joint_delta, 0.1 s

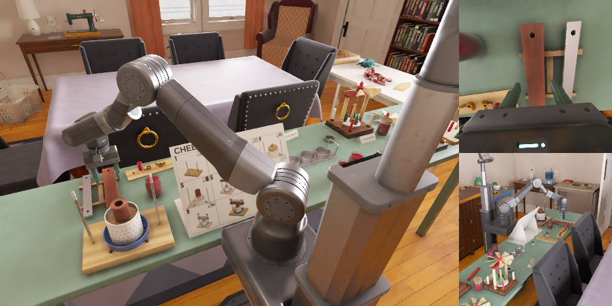R joints -45 63 55 0 62 44, 570 417 70, 0 0 -100, -2 100 0, 62. Torso joints 466. Base. Camera -339 343 731, 75 -35 -56, -42 -91 1

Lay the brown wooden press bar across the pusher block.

R501506497500497502500 B500500500
